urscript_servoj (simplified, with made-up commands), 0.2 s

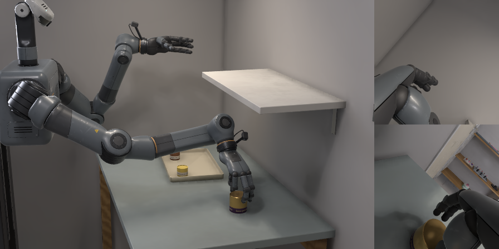R joints 55 17 -28 49 2 -95 91, 726 -277 59, 0 -1 -100, 32 -95 0, 70, tips 16 4 123, 28 90 124, 6 92 124, -13 40 64. L joints 25 34 1 136 13 -72 112, 584 236 454, 76 -64 -11, -64 -76 -5, 96, tips 17 13 122, 29 -106 124, 6 -107 125, -18 -107 121. Torso joints 589. Camera 403 -1861 754, 9 96 -28, 100 -10 0
right: servoj([0.9558, 0.3041, -0.4862, 0.8626, 0.0284, -1.6663, 1.5893])
right: rq_move(69)
right: set_thumb([0.016, 0.004, 0.123])
right: set_index([0.028, 0.090, 0.124])
right: set_middle([0.006, 0.092, 0.124])
right: set_ring([-0.013, 0.040, 0.064])
left: servoj([0.4387, 0.5955, 0.0255, 2.3764, 0.2329, -1.2630, 1.9466])
left: rq_move(0)
left: set_thumb([0.017, 0.013, 0.122])
left: set_index([0.029, -0.106, 0.124])
left: set_middle([0.006, -0.107, 0.125])
left: set_ring([-0.018, -0.107, 0.121])
set_torso([0.589])

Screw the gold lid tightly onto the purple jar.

right: servoj([0.9653, 0.3293, -0.5074, 0.9033, 0.0629, -1.7031, 1.5906])
right: rq_move(61)
right: set_thumb([0.017, 0.002, 0.123])
right: set_index([0.028, 0.092, 0.124])
right: set_middle([0.006, 0.094, 0.124])
right: set_ring([-0.013, 0.040, 0.067])
